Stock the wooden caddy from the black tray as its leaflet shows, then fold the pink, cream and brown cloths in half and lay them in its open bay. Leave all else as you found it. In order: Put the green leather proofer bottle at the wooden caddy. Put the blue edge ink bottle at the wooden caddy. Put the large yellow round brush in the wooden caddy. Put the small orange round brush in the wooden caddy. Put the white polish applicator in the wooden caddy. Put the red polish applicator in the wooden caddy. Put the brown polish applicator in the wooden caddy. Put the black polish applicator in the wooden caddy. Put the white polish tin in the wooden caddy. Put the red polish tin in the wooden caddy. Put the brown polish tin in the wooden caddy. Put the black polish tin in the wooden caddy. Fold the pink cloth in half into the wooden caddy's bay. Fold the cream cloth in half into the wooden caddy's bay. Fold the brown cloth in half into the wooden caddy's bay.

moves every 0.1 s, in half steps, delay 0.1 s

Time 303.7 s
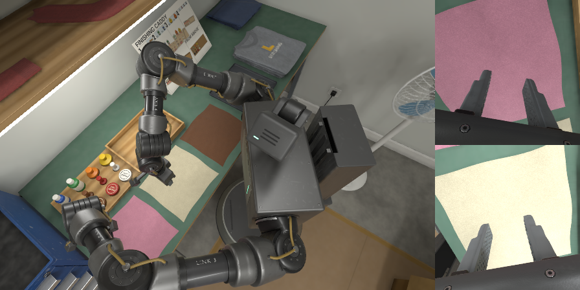C563 R439717319500600501420499560042e451622370 L396723271500600500462501592042e450637234

R501502502500502500500 L497504528500506500500 B501501512
R501502502 L499502524 B501501510
R501502502 L498504524500504500500 B500501508
R502500503 L500502523500504500500 B500501508
R502498503 L503502520500504500500 B500501507
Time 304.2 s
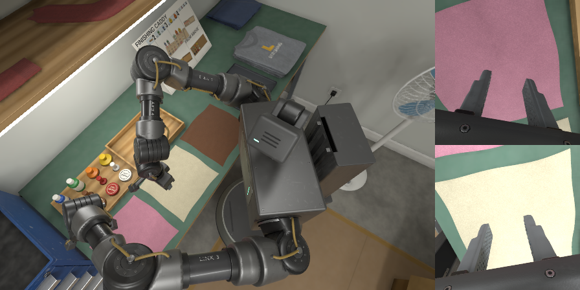C563 R438718315500600501418500558042e448622367 L396724273501600500462501593042e452638237

R501500502500502500500 L502502513501504502500 B500501505
R501502502 L503504510500504500500 B500501504
R502502503 L503504508 B500501503
L503504508500502500500
R502500503500502500500 L504502505
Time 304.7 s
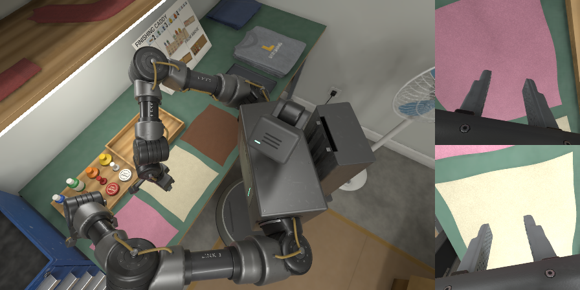C563 R438718315500600500418500557042e448622367 L396724274500600500463501593042e452638239

L505502504
R503500500e497500534
L506504498
hold
hold
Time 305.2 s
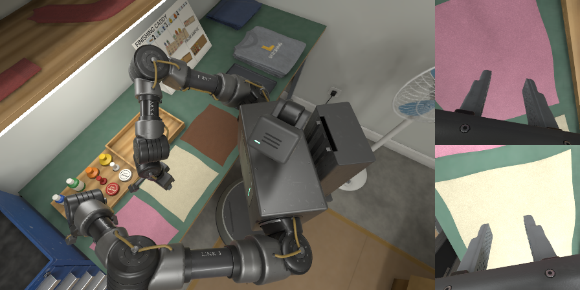C563 R439718315500600500418500558042e448622368 L395723275500600500464500593042e452638240

hold
R503502498 E494501
E473502
E441504
R502500499 E407505
E382506
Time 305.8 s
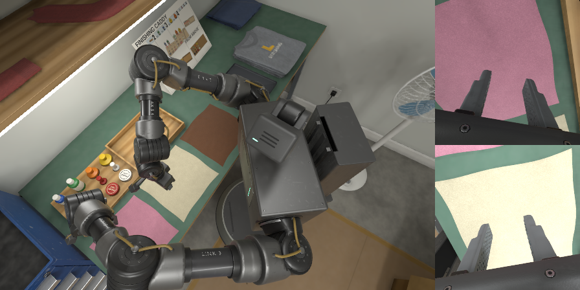C563 R439718315500600500418500558042e448622368 L395723275500600500464500593042e452638240

E369507
E372507
L506502496 E391506
E424505
hold
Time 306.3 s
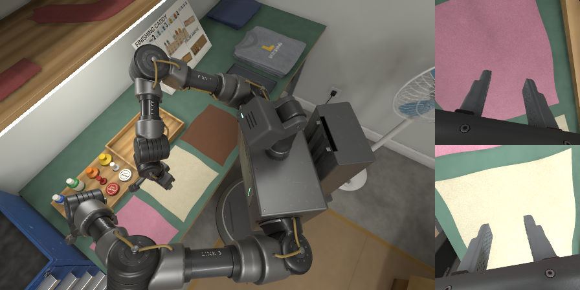C563 R439718316500600500418500558042e448622368 L395723275500600500464500593042e452638240

hold
hold
hold
hold
hold
hold
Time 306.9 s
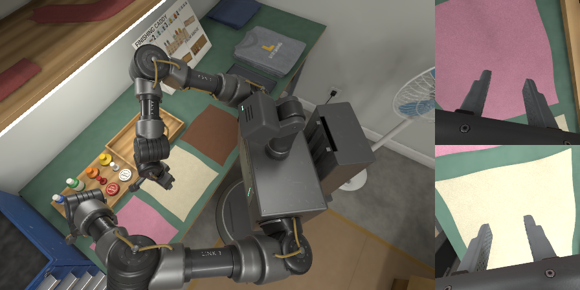C563 R439718316500600500418500558042e448622368 L395723276500600500464500593042e452638240

R498504492 L506506490500496500500
R495508484 L505508482500492500500
R489512475 L503510472500488500500
R483514469 L502512466500482500500
R480518463 L502514458500478500500
R476520457 L502516452500474500500
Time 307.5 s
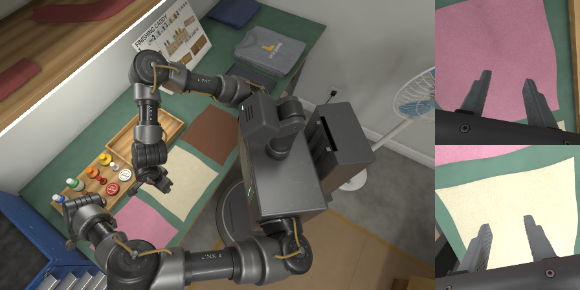C563 R436720311500600500418500558042e447625362 L395725271500600500455500589042e452640236

R472524451 L501516444500470500500
R468526446 L501518442500468500500
R469528444 L499518440500468500500
R469528444 L499518442500466500500
R468528446 L500518446500466500500
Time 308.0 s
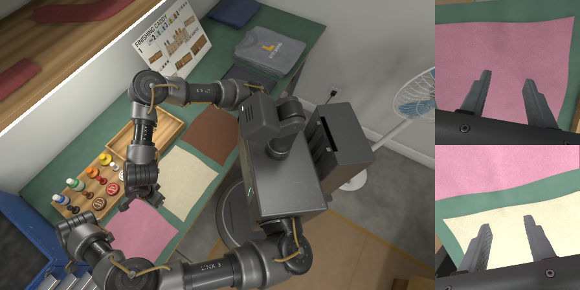C563 R428726297500600501418500558042e447632349 L393729256500600500431500573042e452644227

R470530449498500502497 L500518452500468500500
R476536457e493532482 L502526458500476500500
R483544469 L502534466500484500500
R491544482 L503542478500490500500
R496540492 L503542488
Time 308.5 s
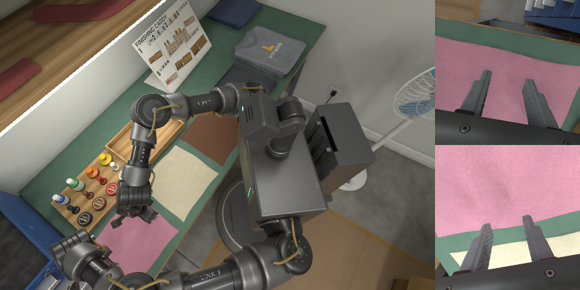C563 R422736288500600500418500558039e447641339 L392735247500600500419500558042e452649222

R498532498 L504538494
R502524498 L506528496
R502512498 L506516498
R502506498 L506506498
R502502498
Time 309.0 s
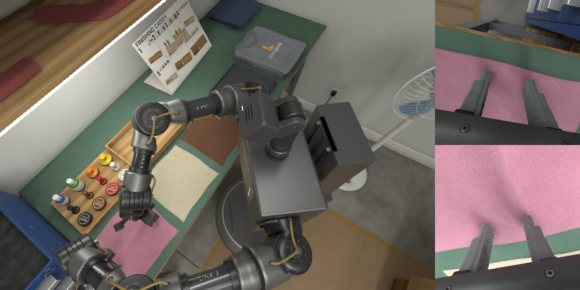C563 R422741288500600500418500558039e446644338 L392741247500600500418500558042e451653221

hold
hold
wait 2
R500500494 L504502492
L504502490
R500500494
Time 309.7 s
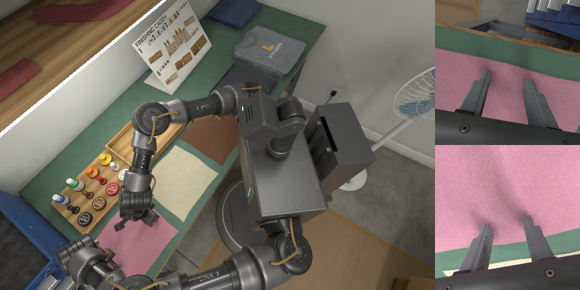C563 R422741288500600500418500558039e446645338 L392741247500600500418500558042e451653221

hold
hold
hold
R502504500 L506506500
R504510506 L508510504
R504514508 L508512506
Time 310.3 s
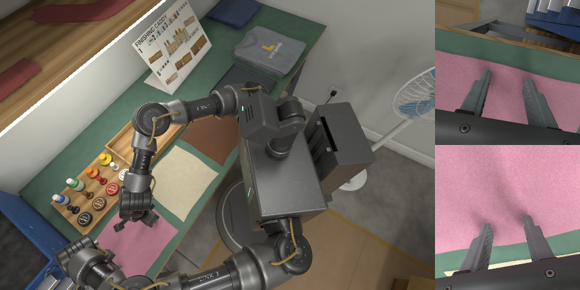C563 R422741288500600500418500558039e446645338 L392741247500600500418500558042e451653221

R504512504 L506512504
R502508500 L506510500500500500497
L506512498500500500508
hold
R502508500 L504510498
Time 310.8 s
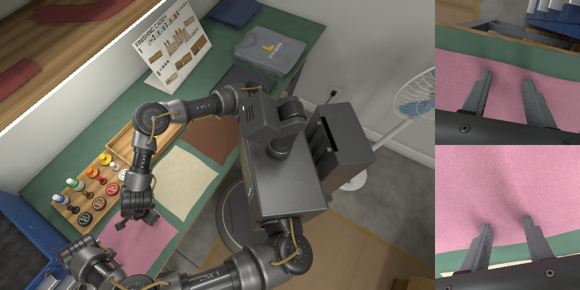C563 R422742289499600499418500558039e445645339 L393742247499600500418500557040e451654221

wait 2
L504508498
hold
R502508500502500498496 L504508498500500498495
L504510498
hold
R502506500
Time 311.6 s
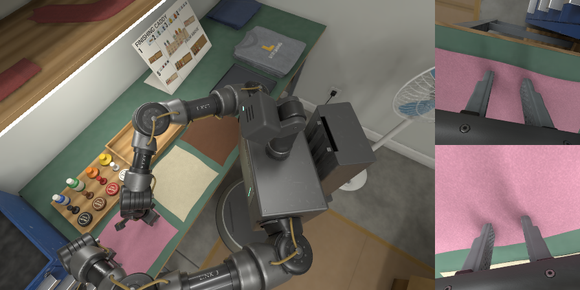C563 R422742289500600500418500558035e446645338 L392742247500600500418500557035e451654222

R502508500500500500495 L506508498502502500495
hold
L506510498
hold
R502506500502500500495 L504510498500500498496
